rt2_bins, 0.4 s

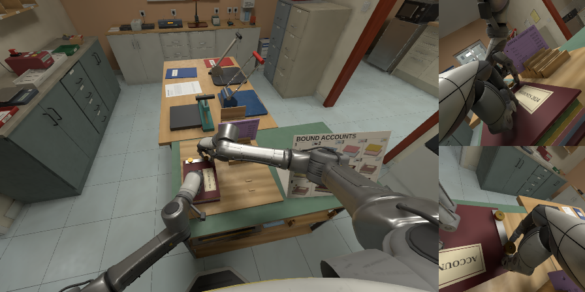R 649 -40 941, 0 0 -100, 68 73 0, 19, tips 15 26 134, 16 76 135, 7 47 80, -11 43 71. L 534 -3 931, 52 -24 -82, -75 33 -57, 0, tips 22 -48 87, 19 -51 134, 7 -47 80, -11 -43 71. Base. Head -10 48. Camera 133 -14 1603, 66 -12 -74, -17 -98 0

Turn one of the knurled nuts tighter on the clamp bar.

0 128 128 128 127 128 137 207 128 128 128 128 128 128 128 128 128 128 128 128 128 128 128 128 128 128 255 128 128 128 128 128 128 128 128 128 128 128 128 128 128 128 128 128
